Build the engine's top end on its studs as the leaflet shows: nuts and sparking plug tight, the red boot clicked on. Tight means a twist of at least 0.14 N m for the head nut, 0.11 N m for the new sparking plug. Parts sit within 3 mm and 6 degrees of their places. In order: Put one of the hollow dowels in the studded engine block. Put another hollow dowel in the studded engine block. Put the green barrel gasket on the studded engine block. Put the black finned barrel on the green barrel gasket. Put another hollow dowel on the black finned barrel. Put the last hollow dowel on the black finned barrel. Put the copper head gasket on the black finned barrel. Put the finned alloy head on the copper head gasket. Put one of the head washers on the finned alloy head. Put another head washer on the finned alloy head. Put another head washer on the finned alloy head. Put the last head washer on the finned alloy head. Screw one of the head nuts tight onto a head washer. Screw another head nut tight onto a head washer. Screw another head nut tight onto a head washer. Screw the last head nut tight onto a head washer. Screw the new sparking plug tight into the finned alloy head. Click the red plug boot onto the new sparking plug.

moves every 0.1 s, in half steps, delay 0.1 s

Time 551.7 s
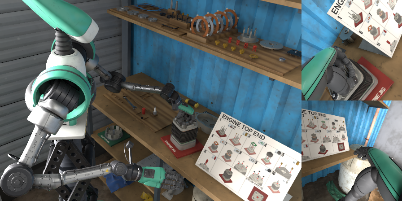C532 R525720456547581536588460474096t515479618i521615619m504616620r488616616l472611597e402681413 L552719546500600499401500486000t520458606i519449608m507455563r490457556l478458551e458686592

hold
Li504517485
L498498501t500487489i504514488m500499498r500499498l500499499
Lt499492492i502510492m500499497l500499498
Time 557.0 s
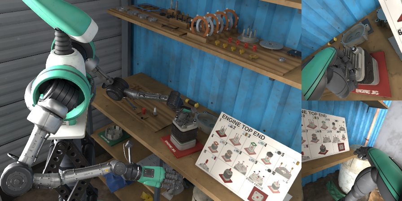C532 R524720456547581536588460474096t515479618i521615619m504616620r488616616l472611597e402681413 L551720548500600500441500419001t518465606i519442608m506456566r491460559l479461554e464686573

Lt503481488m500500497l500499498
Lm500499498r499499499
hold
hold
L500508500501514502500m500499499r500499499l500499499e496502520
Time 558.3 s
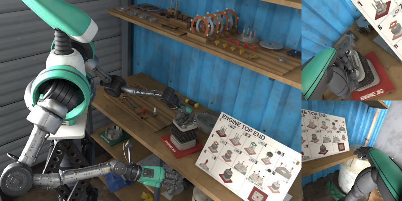C532 R524719456547581536588460474096t515479618i521615619m504616620r488616616l472611597e402681413 L551719548501600500415501448002t520466606i518442608m506454562r490458556l478459551e460688584

hold
L500510500500514503500
L500510500500526503500
L500510500501522502500
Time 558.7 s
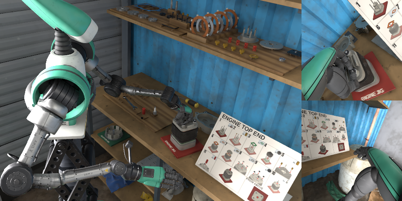C532 R524720456547581536588460474096t515479618i521615619m504616620r488616616l472611597e402681413 L551719548500600500411500455003t521466606i518442608m506454562r490458556l478459551e459688586

hold
Lt499481489i505520486r500499499
hold
L500510500498504501500
L500510500498514501500
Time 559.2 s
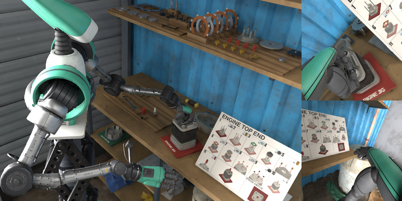C532 R524720456547581536588460474096t515479618i521615619m504616620r488616616l472611597e402681413 L551719549500600501409500459003t521466606i518442608m506454562r490457556l478459551e459688587

L500510500500524503500
L500510500501520502500
hold
hold
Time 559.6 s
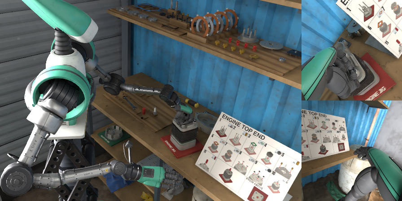C532 R524719456547581536588460474096t515479618i521615619m504616620r488616616l472611597e402681413 L551719549500600500405500469003t521466606i518442608m506454562r490457556l478459551e458688589

L500510500500516503500t497481489i505521485
L500510500500526503500
L500510500500522500500
L498510501500510500500
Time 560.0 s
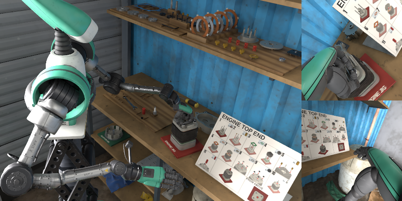C532 R524720456547581536588460474096t515479618i521615619m504616620r488616616l472611597e402681413 L551719549500600500402500478003t521466606i518442608m506454562r490457556l478459551e458687591

hold
hold
L502500499500500500500
hold
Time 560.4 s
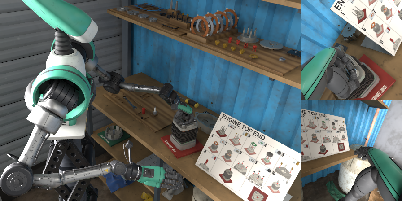C532 R524720456547581536588460474096t515479618i521615619m504616620r488616616l472611597e402681413 L551719548500600500402500481003t521466606i518442609m506454562r490457556l478459551e457687592

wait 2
Lt499482490i504519486
Lt498491496i502509495
Lt500501500i500500501
Li500499500
